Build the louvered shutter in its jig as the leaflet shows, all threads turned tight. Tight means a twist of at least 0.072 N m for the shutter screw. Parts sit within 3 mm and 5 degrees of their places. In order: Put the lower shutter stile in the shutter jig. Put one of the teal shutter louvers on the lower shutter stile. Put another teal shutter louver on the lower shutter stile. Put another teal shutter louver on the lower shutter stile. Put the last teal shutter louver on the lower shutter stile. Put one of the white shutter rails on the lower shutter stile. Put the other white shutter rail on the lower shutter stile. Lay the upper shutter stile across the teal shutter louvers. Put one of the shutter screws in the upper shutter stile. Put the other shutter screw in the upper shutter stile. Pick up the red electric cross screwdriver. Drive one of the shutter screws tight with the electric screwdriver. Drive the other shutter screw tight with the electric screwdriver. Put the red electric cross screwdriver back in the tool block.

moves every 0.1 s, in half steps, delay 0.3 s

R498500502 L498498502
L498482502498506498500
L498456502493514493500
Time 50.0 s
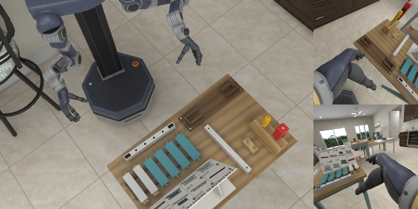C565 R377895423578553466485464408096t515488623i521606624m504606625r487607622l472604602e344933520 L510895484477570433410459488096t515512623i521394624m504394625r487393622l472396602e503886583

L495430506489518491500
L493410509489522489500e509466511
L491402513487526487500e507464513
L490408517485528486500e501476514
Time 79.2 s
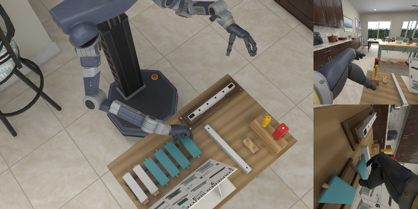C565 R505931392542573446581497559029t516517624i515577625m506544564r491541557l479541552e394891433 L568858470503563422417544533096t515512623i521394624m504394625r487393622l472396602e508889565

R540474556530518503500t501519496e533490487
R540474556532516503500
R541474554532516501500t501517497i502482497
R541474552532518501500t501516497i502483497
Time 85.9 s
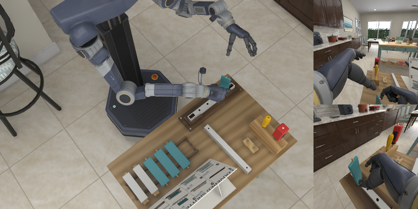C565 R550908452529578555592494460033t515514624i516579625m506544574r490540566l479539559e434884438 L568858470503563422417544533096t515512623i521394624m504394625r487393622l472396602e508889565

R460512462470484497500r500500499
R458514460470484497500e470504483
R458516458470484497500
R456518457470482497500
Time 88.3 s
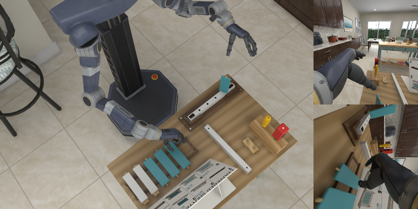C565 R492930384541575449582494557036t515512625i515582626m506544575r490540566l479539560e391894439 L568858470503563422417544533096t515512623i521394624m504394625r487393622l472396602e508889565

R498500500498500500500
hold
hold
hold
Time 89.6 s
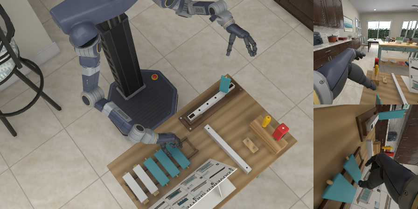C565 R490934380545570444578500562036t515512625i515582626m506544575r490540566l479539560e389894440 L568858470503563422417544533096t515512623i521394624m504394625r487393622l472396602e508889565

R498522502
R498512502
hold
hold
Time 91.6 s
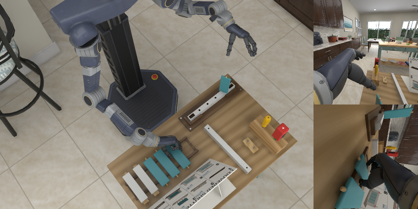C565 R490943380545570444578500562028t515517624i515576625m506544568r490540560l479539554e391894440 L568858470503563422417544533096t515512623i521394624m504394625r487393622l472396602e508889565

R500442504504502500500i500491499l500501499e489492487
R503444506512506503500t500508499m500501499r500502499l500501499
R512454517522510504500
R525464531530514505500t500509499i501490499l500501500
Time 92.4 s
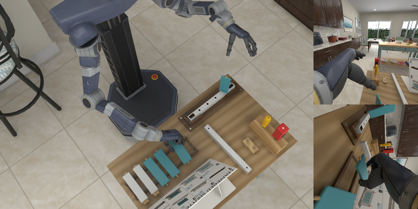C565 R494928385537581454584492554030t516516625i514576626m506545564r490542557l478541551e391892435 L568858470503563422417544533096t515512623i521394624m504394625r487393622l472396602e507889565

R544474557534514505500t499507499m500500501
R545476555534516505500t499506499i501493499m500500502r499500501l501499501
R545476555532516505500t500508499i501492499
R545474555534516505500t501510499i501491498
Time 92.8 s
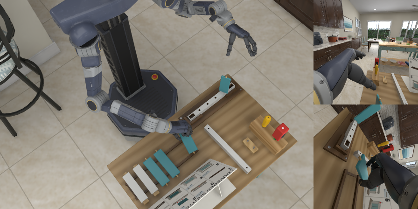C565 R504923398529592472590484541030t515516625i515576626m506545563r490542557l478542551e397890431 L568858470503563422417544533096t515512623i521394624m504394625r487393622l472396602e507889565

R545474555534516505500t501513499i501488498m500500499r500500499e538484482
R543474555534516505500t501514498r500501499l500501499
R543474555534516505500t501516497i502485497
R543474555534516505500r500501499
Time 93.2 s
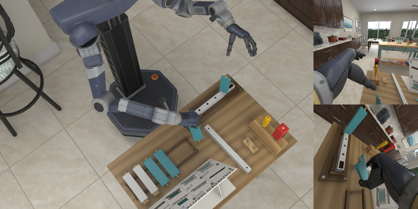C565 R514918411522597493595480525030t515515624i515576625m506545565r490542558l479541552e405888428 L568858470503563422417544533096t515512623i521394624m504394625r487393622l472396602e507889565

R543474553532516505500t501514498i502486498m500501499
R543476553532516505500
R543476555534516505500
R542476557534516505500
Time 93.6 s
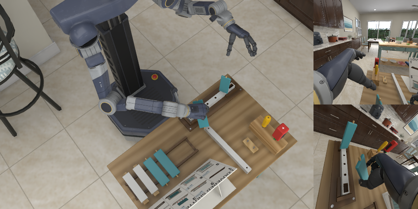C565 R524913423518597516598481509029t515516624i515576625m506545564r490543557l478542551e414885426 L568858470503563422417544533096t515512623i521394624m504394625r487393622l472396602e507889565

R541476554532516503500
R541480554532516503500e534488505
R537484552532516505500
R533490548534514505500t502513498i501487497
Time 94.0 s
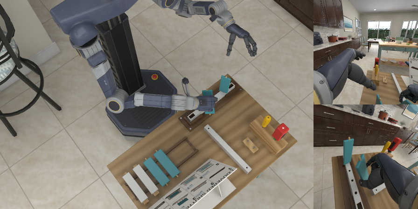C565 R534908436516591538599485492030t515516624i516576626m506545563r490543556l478542551e423882427 L568858470503563422417544533096t515512623i521394624m504394625r487393622l472396602e507889565

R528502539534514505500i501487498
R519514526532516505500
R509516515524512504500t501515498i501485498
R499508506510506501500i501485497
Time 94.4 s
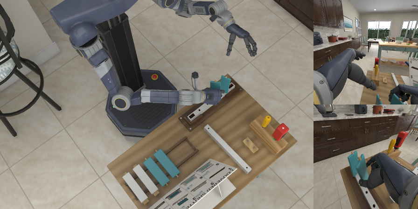C565 R542905448518580558597494478030t515516624i515576625m506545563r490543556l478542551e430880429 L568858470503563422417544533096t515512623i521394624m504394625r487393622l472396602e507889565

hold
Rt500514498i501486497
R498498500500500500500t500513498i501488498
hold
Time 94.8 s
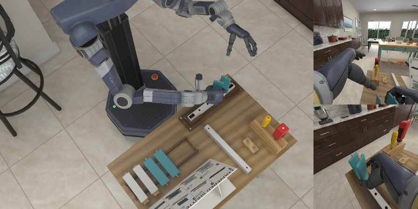C565 R545907451520572567596500471030t515516624i515576625m506545563r490543556l478542551e432881432 L568858470503563422417544533096t515512623i521394624m504394625r487393622l472396602e507889565

hold
R496506500
R494514499498500498500
R494516501
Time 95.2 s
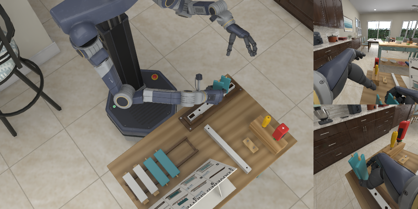C565 R545907451520572567596500471030t515516624i514576625m506545563r490543556l478542551e432881432 L568858470503563422417544533096t515512623i521394624m504394625r487393622l472396602e507889565

R496512500
R498512500
R498512502
R498512502
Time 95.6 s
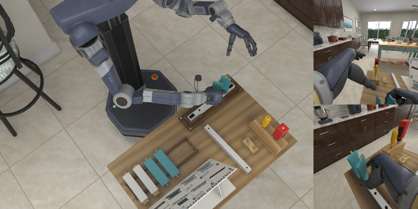C565 R544910451521572566596499471030t515516624i514576625m506545563r490543556l478542551e431882433 L568858470503563422417544533096t515512623i521394624m504394625r487393622l472396602e507889565

R496512500
hold
hold
R498502500
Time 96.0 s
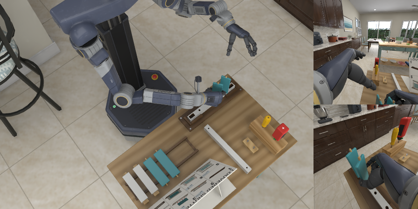C565 R545913451521572566596499471030t515516624i514576625m506545563r490543556l478542551e431883434 L568858470503563422417544533096t515512623i521394624m504394625r487393622l472396602e507889565

hold
Rt500511499i502490499
Rt500504500i501497500
Rt500499500i500501500
Rt500498500i499502500
Rt499497500i499503500
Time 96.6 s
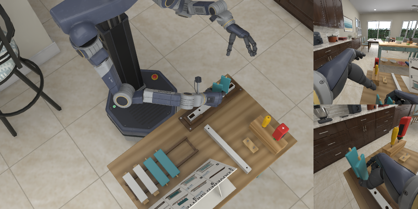C565 R545914451521572566596499471030t516516624i515576625m506545563r490543556l478542551e431883434 L568858470503563422417544533096t515512623i521394624m504394625r487393622l472396602e507889565

Rt500496500i500504500
Rt499495500i500506500m500499505r500498503l501498502
Rt499497500m500498507r500499503l500499503
Rt500499500m500498507r500498506l501498506
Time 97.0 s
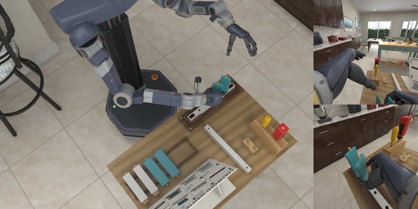C565 R545914451521572566596499471034t516513624i515578626m506545563r490543556l478542551e431883434 L568858470503563422417544533096t515512623i521394624m504394625r487393622l472396602e507889565

Rm500500506
Rm500500504r500500502l500500503
Rm500500503r500500502l500500502
Rr500500502l500500502
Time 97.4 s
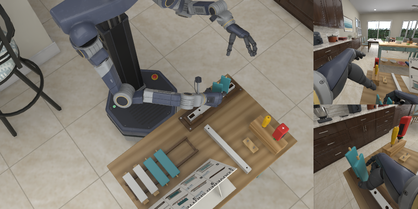C565 R545914451521572566596499471040t515509624i515584626m506543569r490542560l478540555e431883434 L568858470503563422417544533096t515512623i521394624m504394625r487393622l472396602e507889565

Rm500500501
Rr500500502
R496496498r500499502
R492482483t500506500i501494500r500499501
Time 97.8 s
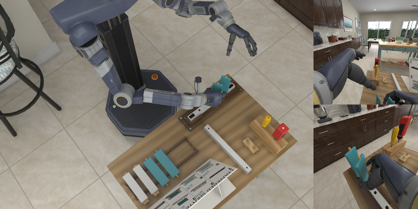C565 R545914451521572566596499471039t515509624i515584626m506543574r490541565l478539559e431883434 L568858470503563422417544533096t515512623i521394624m504394625r487393622l472396602e507889565

R485468466498498500500t500502500i501498500
R482468462488494497500t500508499i501492499m500500499r500500499
R481476468476490496500t500499500i500502500m500500501r500500501
R477486471470486497500r500500501
R471496469468486495500m500500501
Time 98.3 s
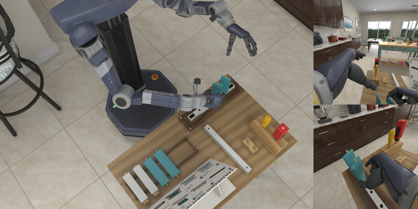C565 R543910446521573565596498472035t515513624i515580626m506543574r490540566l478539559e430882432 L568858470503563422417544533096t515512623i521394624m504394625r487393622l472396602e507889565

R463504466468486495500
R459510464468484495500
R456512459466484495500e467504485
R454518459466484495500
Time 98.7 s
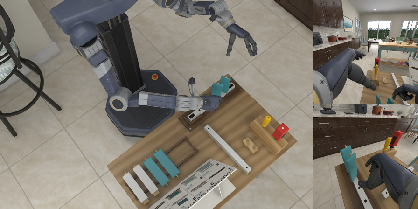C565 R538908439518585549598489483036t515512624i515582626m506543575r490540567l478539559e427882429 L568858470503563422417544533096t515512623i521394624m504394625r487393622l472396602e507889565

R454520457468486495500
R452520457468486497500
R450520455468484497500
R448522455468484495500
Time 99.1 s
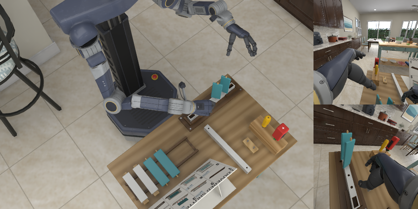C565 R528912428517594528598482498036t515512625i515582626m506543575r490540567l478539559e420883427 L568858470503563422417544533096t515512623i521394624m504394625r487393622l472396602e507889565

R447522452468484495500
R447522450466484495500
R445522448466486495500
R443522446468486495500e457510512
